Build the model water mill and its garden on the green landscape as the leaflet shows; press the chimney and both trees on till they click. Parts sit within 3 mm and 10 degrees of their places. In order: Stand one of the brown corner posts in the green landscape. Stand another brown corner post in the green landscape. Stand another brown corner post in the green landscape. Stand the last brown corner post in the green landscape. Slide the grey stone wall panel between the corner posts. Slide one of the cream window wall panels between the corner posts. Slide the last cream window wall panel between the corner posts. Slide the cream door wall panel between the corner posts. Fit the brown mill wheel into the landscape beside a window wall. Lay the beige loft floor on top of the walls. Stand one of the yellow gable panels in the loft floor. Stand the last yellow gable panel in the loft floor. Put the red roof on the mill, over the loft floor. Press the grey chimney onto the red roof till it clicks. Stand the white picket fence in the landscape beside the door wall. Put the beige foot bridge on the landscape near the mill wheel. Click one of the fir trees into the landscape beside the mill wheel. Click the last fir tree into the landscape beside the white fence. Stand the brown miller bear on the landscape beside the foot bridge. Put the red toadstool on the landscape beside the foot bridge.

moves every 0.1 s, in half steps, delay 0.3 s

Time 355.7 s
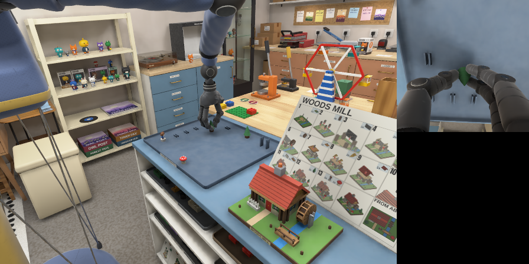C525 R510622532500600500419500441013t500481676i515515677m485518678e514483437

R508392472498498500500t500518492i500488495m500483493
R515406449498496502500
R523424427498496502500t500517493e507464424
R530456408498496502500
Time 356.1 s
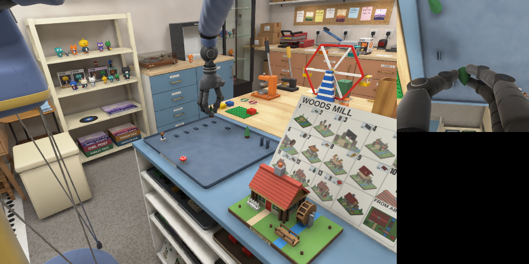C525 R511601530500600501420500440012t500481676i515515677m485517678e515472431

R535482398
R535500390496496502500
R537498392
R535498394498496500500e492508407
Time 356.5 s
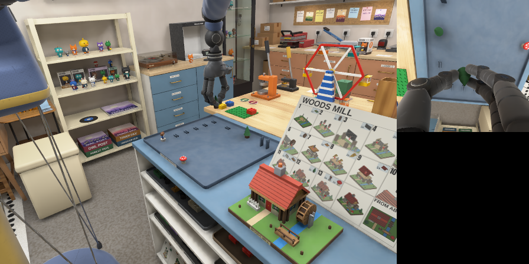C525 R517588514500600500422500437012t500481676i515514677m485517678e516463415

R535498394498496500500e490504411
R535498394498496502500e486508413
R537498394498496502500e484510413
R537502392498496500500e481514417
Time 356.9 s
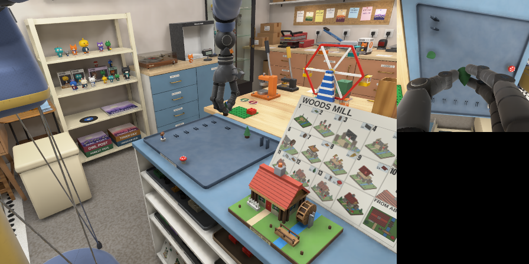C525 R525588491499600499424499435012t500481676i515514677m485517678e515463393

R539496394498496500500
R537502394498496500500
R537502394498496500500
R539500394498496500500
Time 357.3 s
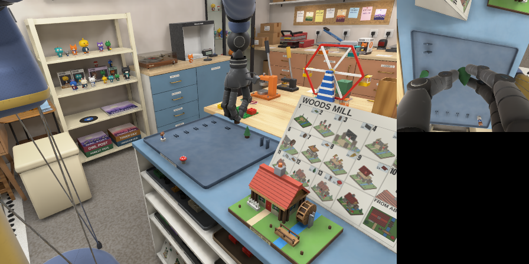C525 R534588468499600499426498433012t500481676i515514677m485517678e511463372

R541500394498494500500
R543500397
R543500399498496500500i500489496m500482493
R543502399498496500500
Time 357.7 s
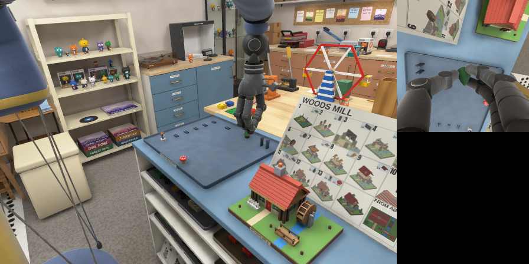C525 R542588446498600498428497431012t500481676i515514677m485517678e505466354

R545502399498496500500
R547502397498496500500
R547502397498496500500
R545502399498496500500
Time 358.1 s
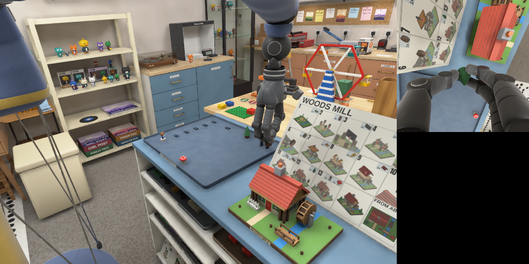C525 R551589426498600497430497428012t500481676i515514677m485517678e498468340

R547502401498496500500
R547502401498496500500
R547502399
R545510399498498498500
